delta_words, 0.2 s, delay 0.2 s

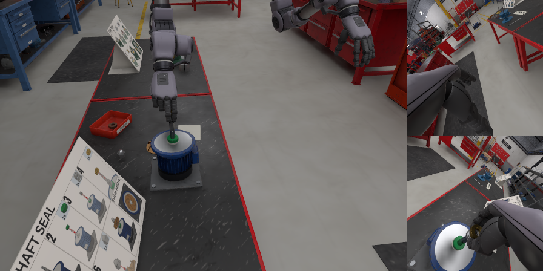R -106 479 821, -1 100 0, 12 0 -99, 19, tips 15 30 124, 22 64 125, 5 63 125, -12 43 56, -28 40 51. L 510 370 1032, 0 100 0, -31 0 95, 96, tips 15 12 123, 26 -105 124, 5 -106 125, -16 -106 122, -40 -102 103. Base. Camera 1520, 0 56 83, 100 1 0

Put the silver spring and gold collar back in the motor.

R down 10 close 15t502520493i499489497m500490496r500500500l500500500 L right 0 B500500500
